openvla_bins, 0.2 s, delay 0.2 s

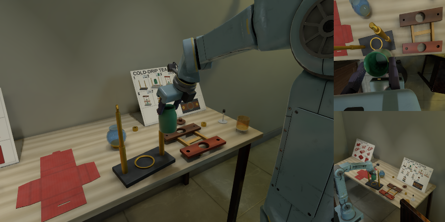R 24 -16 622, -27 66 69, 79 -25 56, 51. Camera 477, -1 -92 -40

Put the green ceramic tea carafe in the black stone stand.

107 154 143 130 116 125 147
